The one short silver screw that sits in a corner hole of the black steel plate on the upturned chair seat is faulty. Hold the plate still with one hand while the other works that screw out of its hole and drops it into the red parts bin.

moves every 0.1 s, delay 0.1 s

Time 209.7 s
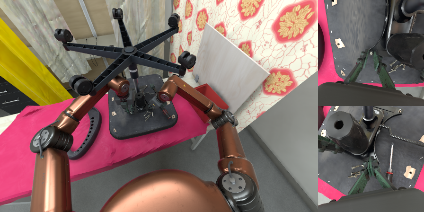C555 R489679371462588528560500580000e591655329 L457677361500600508599501486020e400624292

L500505501500527502500
L500505501
hold
hold
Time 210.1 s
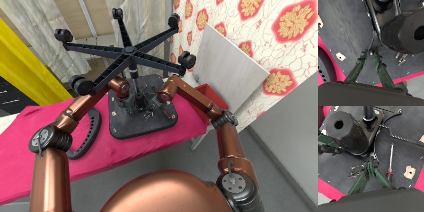C555 R489679371462588528560500580000e591655329 L457679361500600508593503463020e399624292

hold
L500500500500499500480
hold
hold
hold
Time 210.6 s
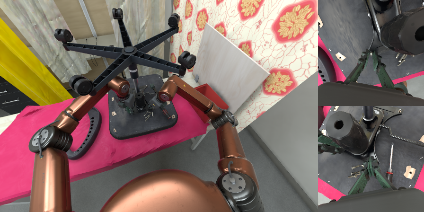C555 R489679371462588528560500580000e591655329 L457679361500600508593503463012e400624292

hold
hold
hold
hold
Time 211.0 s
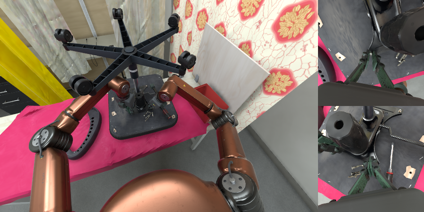C555 R489679371462588528560500580000e591655329 L457679361500600508593503463011e400624292

L499500500500488499500e501505500
L499500500500466497500
L499500500500445496500
L499500500500432495500
L499499500500428494500
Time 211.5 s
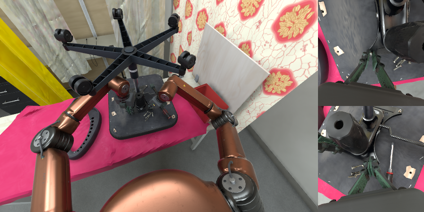C555 R489679371462588528560500580000e591655329 L457679361500600508600500501011e400626292

L499499500500426494500e502510500
L499499500500426494500
L499499500500426494500
L499499500500426494500
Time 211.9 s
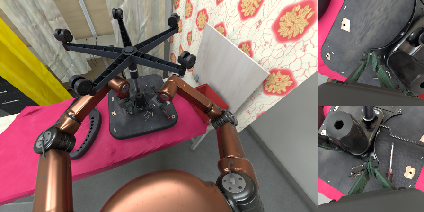C555 R489678371462588528560500580000e591655329 L457679361500600508566494575011e401629292

L499500500500426494500
L499500500500426495500e504511500
L499500500500427495500
L499500499500427495500e501502500
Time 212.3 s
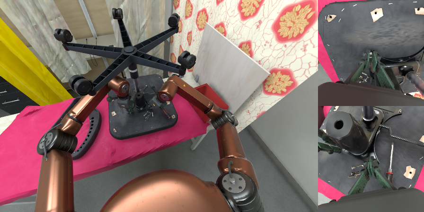C555 R489678371462588528560500580000e591655329 L457679362500600508488492599011e402632292

L499499499500427494500
L499499499500426494500
L499499499500426494500e499499500
L499499499499427494500
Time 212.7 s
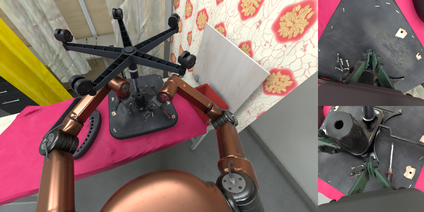C555 R489679371462588528560500580000e591655329 L457679362500600508419495558011e402633292

L499499500499427494500
L499499500500427494500e500499500
L499499500500426494500e498495500
L499499500500426494500
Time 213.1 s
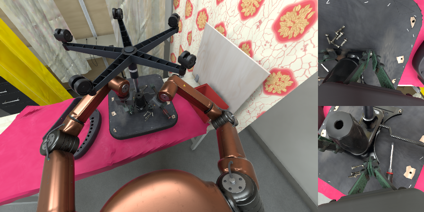C555 R489678371462588528560500580000e591655329 L457679361500600508402502479011e402632292

L499499500500426494500
L499499500500427494500e499497500
L499499499500427495500
L499499499500427494500
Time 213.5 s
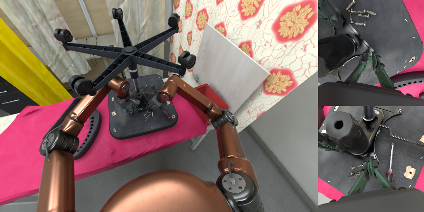C555 R489678371462588528560500580000e591655329 L457679361500600508451507413011e402632292

L499499499500427494500
L499499500500426494500
L499499500499426494500
L499499500499439495500
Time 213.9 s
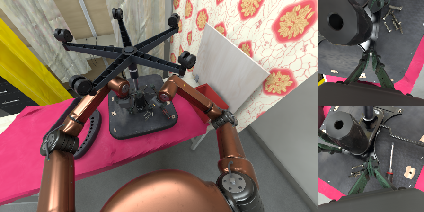C555 R489679371462588528560500580000e591655329 L457679362500600508532508405011e403634292

L499499499500461497500
hold
hold
hold
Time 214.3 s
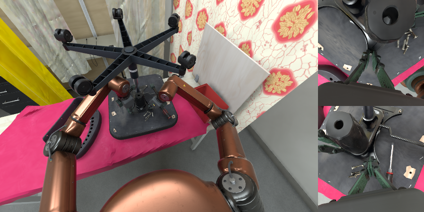C555 R489679371462588528560500580000e591655329 L457679361500600509569506428011e403636292

hold
L499498499499500500510
L499497499499504500509
L500496500499524502500
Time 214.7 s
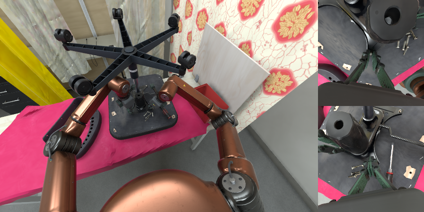C555 R489679371462588528560500580000e591655329 L457678361500600508570506429015e403635292

L500497500500546503500
L500498500500563505500
L500500500500570505500
L501500500500573506500
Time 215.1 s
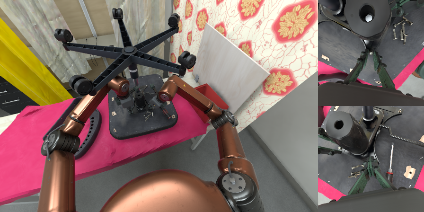C555 R489679371462588528560500580000e591655329 L457677361500600508527508404020e402632292

L500500500500573506500
L500500500500573506500e497493500
L500500500500573505500
L500500501500573505500
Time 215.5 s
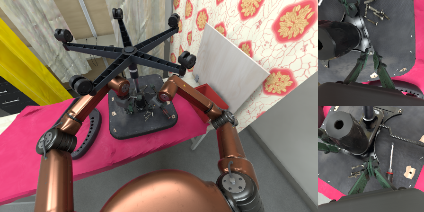C555 R489679371462588528560500580000e591655329 L457677361500600508447506416020e401629292

L500499501500573506500
L500500500500573506500
L499500500500573506500
L499500500500573506500
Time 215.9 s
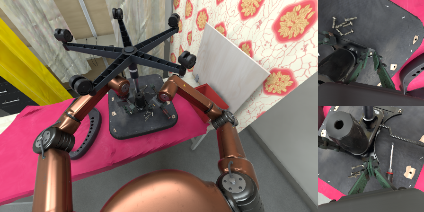C555 R489678371462588528560500580000e591655329 L457677361500600508402501483020e400626292

L500500500500573505500
L500500500500573506500
L500500500500573506500
L500500501500573506500e500496500
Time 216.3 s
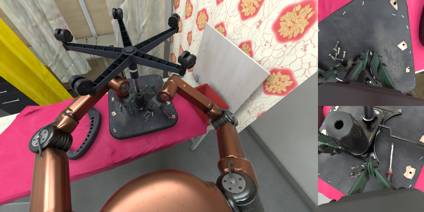C555 R489678371462588528560500580000e591655329 L457677361500600508421495561020e399623292

L500500500499573506500
L500500500499573506500
L500500500499573506500
L499500500500573505500
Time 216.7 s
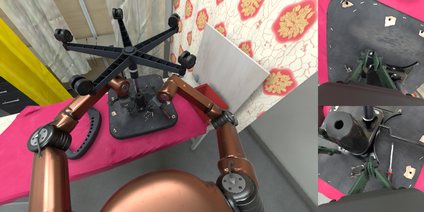C555 R489679371462588528560500580000e591655329 L457677361499600508493492599020e399621292

L500500500500573505500
L500500500500573505500
L500500500500573506500
L500500500500573506500
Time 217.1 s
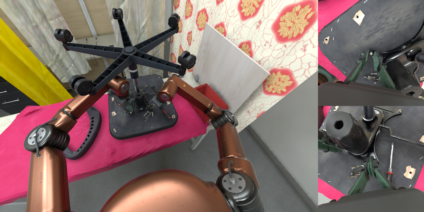C555 R489679371462588528560500580000e591655329 L457677361500600508569494572020e399619292

L500500500500573506500
L500500500500573506500e500499500
L500500501500569505500
L500503500499550504500
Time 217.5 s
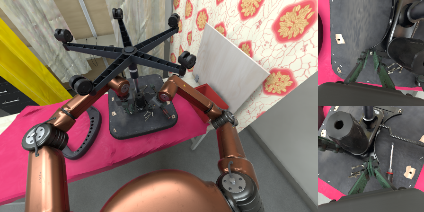C555 R489679371462588528560500580000e591655329 L457677361500600508600500498020e399618292

L500505501
L500505500500510501500
hold
hold
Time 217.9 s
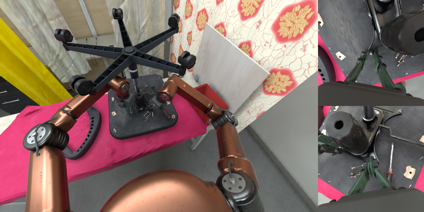C555 R489679371462588528560500580000e591655329 L457679361500600508593503464020e399619292

hold
hold
L500500500500500500480
hold
hold
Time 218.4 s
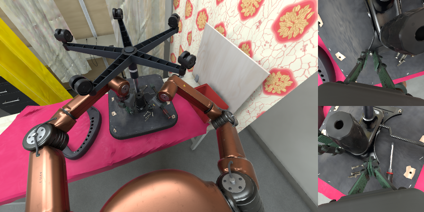C555 R489679371462588528560500580000e591655329 L457679361500600508593503464016e399619292

hold
hold
hold
hold
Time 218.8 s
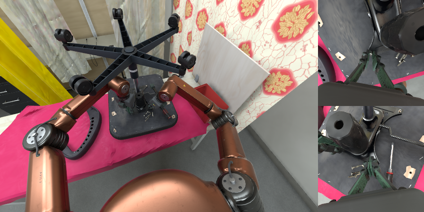C555 R489679371462588528560500580000e591655329 L457679361500600508593503464011e399619292

hold
L499500501500487499500
L499499501500465497500
L499499501500444496500
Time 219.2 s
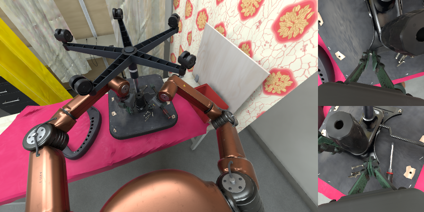C555 R489679371462588528560500580000e591655329 L457679361500600508597502476011e399619292

L499499501500432495500
L499499501500428494500
L499499501500426494500
L499499500501426494500
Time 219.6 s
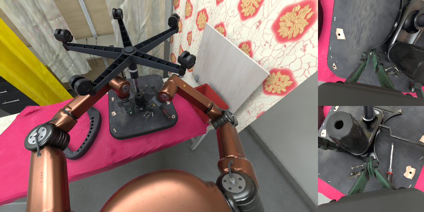C555 R489679371462588528560500580000e591655329 L457679361500600507586496552011e399620292

L499499500501426494500
L498499500501426494500e499508499
L498499500500426494500
L498499500500426494500
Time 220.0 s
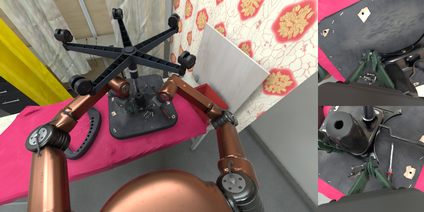C555 R489679371462588528560500580000e591655329 L457679362500600508519492598011e399622292

L498499500500426494500
L498499500500426494500
L498499499499426494500
L498499499499426494500
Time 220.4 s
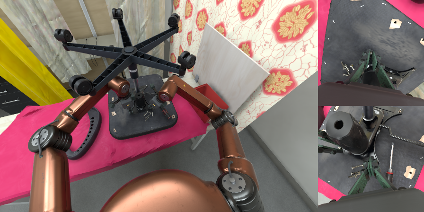C555 R489679371462588528560500580000e591655329 L457679362500600508440493579011e399624292

L498499499499426494500
L499499499499426495500e502509500
L499499499499426495500
L499499499500426494500
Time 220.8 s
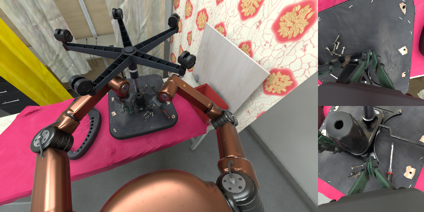C555 R489678371462588528559500580000e591655329 L457678362500600508400499508011e400626292

L499499499500427494500
L499499499500427494500
L499499499499426494500
L499499499500426494500e503511500
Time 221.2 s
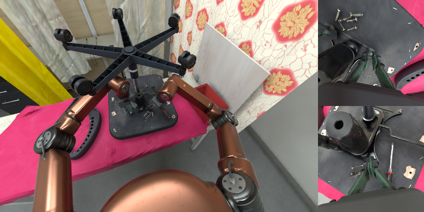C555 R489678371462588528560500580000e591654329 L457678362500600508427505432011e401628292

L500499499500426494500
L500499499500427494500
L500499499500427494500
L500499499500427494500
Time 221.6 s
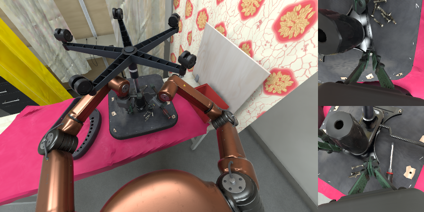C555 R489678371462588528560500580000e591654329 L457678361500600508502508400011e402632292

L500499499500427494500
L500499500500439495500
L500499500500461496500
hold
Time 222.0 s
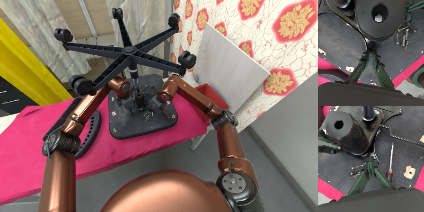C555 R489678371462588528560500580000e591654329 L457678361499600508567506426011e403635292

hold
hold
hold
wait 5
L500497500500500500510
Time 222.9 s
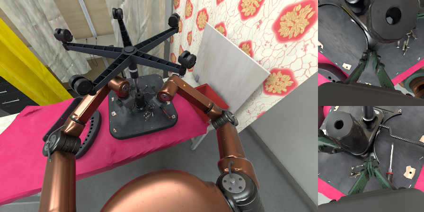C555 R489678371462588528560500580000e591654329 L457678361500600508570506429011e403635292

L500496500500504500509
L500496500500523502500e501497501
L499499500499545504500
L499500500499563505500
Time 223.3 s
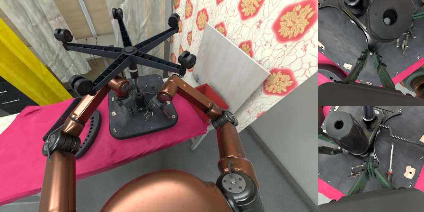C555 R489678371462588528560500580000e591654329 L457677361500600508561507421020e403634292

L500500500500571506500
L500500500500573505500
L500500500500573506500
L500499500500573506500
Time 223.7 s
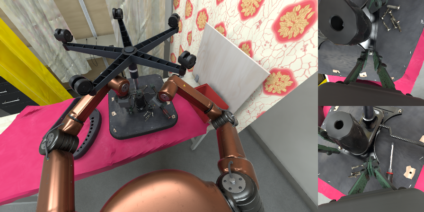C555 R489678371462588528560500580000e591655329 L457677361500600508487508401020e401630292

L500500500500573506500
L500500500500573506500
L500500500500573505500e498494500
L499500500500573505500
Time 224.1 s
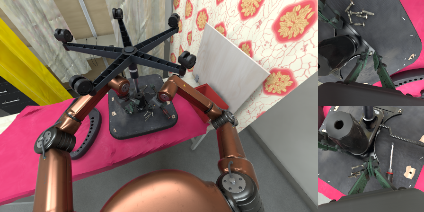C555 R489678371462588528560500580000e591655329 L457677361499600508418504444020e401627292

L499500500500573505500
L500500500500573506500
L500500500500573506500
L500500500500573506500
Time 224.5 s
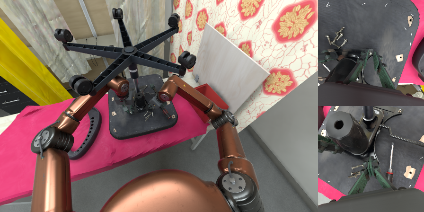C555 R489679371462588528560500580000e591655329 L457677361500600508403498523020e400624292

L500500500500573506500
L500500501500573506500
L500499500500574506500e499496500
L500500500499573506500
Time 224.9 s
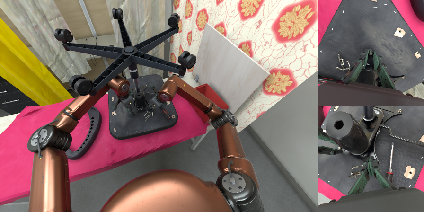C555 R489679371462588528560500580000e591655329 L457677361500600508452493587020e399622292

L499500500499573506500
L499500500500573506500
L500500500500573505500
L500500500500573505500
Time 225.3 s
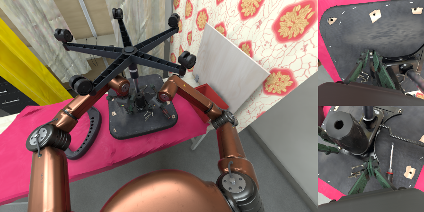C555 R489678371462588528560500580000e591655329 L456677361499600508533493594020e399620292

L500500500499573506500
L500500501500574506500
L500500500500574506500
L500501500500573506500
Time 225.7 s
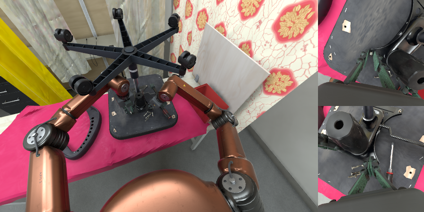C555 R489678371462588528560500580000e591655329 L457677361500600508592497538020e399618292

L500500500500569505500
L500502500500550504500
L500504501
L500504501500510501500
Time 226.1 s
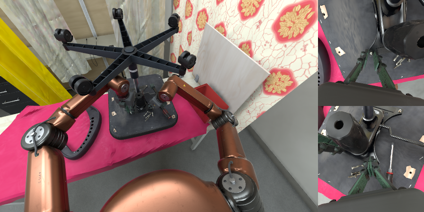C555 R489678371462588528560500580000e591655329 L457677361500600508595503469020e398617292

hold
hold
hold
L500500500500500500480
hold
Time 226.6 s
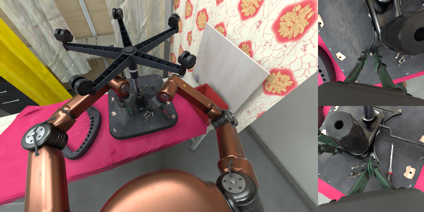C555 R489678371462588528560500580000e591655329 L457678362500600508593503464020e399618292

hold
hold
hold
hold
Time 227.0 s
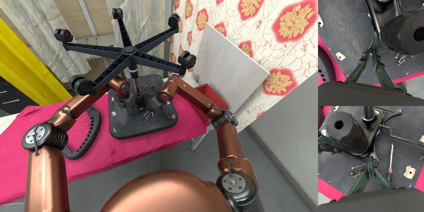C555 R489678371462588528560500580000e591655329 L457678361500600508593503464011e399618292

L499500500500487499500e500504500
L499499500500465497500
L499499500500444496500
L499499500500432495500
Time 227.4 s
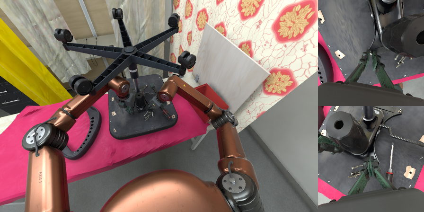C555 R489678371462588528560500580000e591655329 L457678361500600508599501484011e399619292

L499499500500428494500
L499499500500427494500
L499499500500427494500
L499500500500426494500
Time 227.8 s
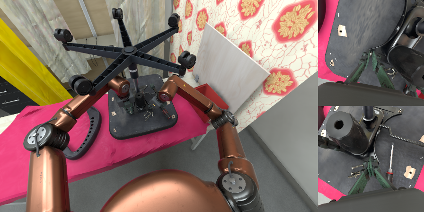C555 R489678371462588528560500580000e591655329 L457678361500600508580495560011e399620292

L499500500500426494500e500508499
L499500500500426494500
L499499500500427494500
L499500500500427494500
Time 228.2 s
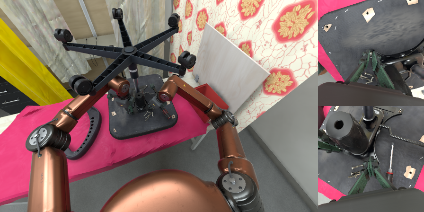C555 R489678371462588528560500580000e591655329 L457678362500600508508492599011e399622292

L499499500500427494500
L499500500500427495500
L499499500500427495500e502508500
L499499500500426495500
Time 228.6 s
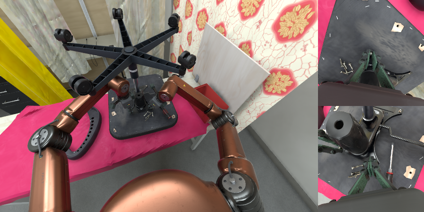C555 R489678371462588528560500580000e591655329 L457678362500600508432494573011e400624292

L499499500500426494500
L499499500500426494500
L499499500500427494500
L499499500500427494500
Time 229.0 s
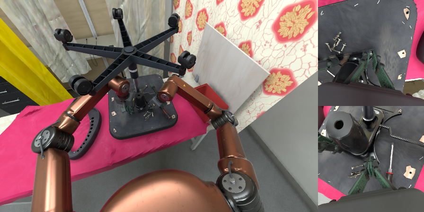C555 R489678371462588528560500580000e591655329 L457678361500600508400500497011e400627292

L499499500500427494500
L499499500500427494500e503511500
L499499500500427494500
L499500500500426494500
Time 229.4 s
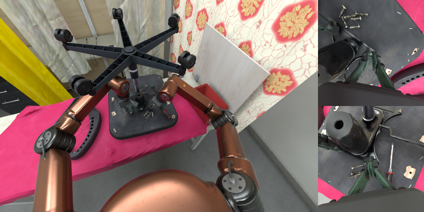C555 R489678371462588528560500580000e591655329 L457678361500600508435506425011e401630292

L499499500500426495500
L499500500500427495500
L499499500500427495500
L499499500500427494500
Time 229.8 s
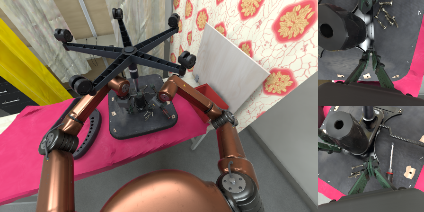C555 R489678371462588528560500580000e591655329 L457678361500600508513508401011e402633292

L499499500500439495500
L499500500500461497500
hold
hold
